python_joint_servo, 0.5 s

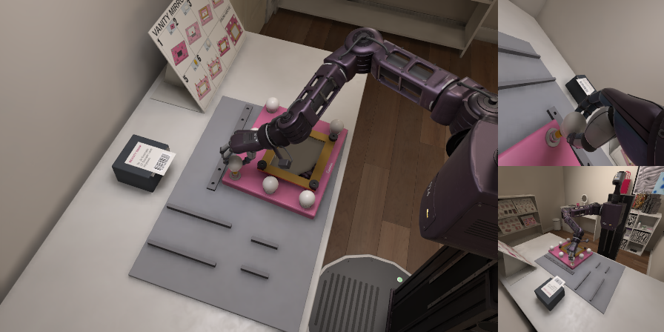R joints 87 36 -106 107 29 -58 77, 568 -58 100, 25 -2 -97, 93 29 23, 31, tips 12 17 104, 21 61 105, 4 60 105, -8 35 47, -18 35 43. Torso joints 638. Base. Camera 374 517 943, 15 -55 -82, -95 -32 4
arm.servo_j([1.516, 0.635, -1.843, 1.874, 0.510, -1.004, 1.340])
arm.gripper.move(0.031)
arm.move_thumb(0.012, 0.017, 0.104)
arm.move_index(0.021, 0.061, 0.105)
arm.move_middle(0.004, 0.060, 0.105)
arm.move_ring(-0.008, 0.035, 0.047)
arm.move_little(-0.018, 0.035, 0.043)
torso.move(0.638)
base.move(0.000, 0.000, 0.000)

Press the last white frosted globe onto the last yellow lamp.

arm.servo_j([1.422, 0.622, -1.845, 1.836, 0.394, -0.987, 1.379])
arm.gripper.move(0.016)
arm.move_thumb(0.017, 0.051, 0.091)
arm.move_index(0.018, 0.041, 0.099)
arm.move_middle(0.004, 0.043, 0.098)
arm.move_ring(-0.009, 0.035, 0.047)
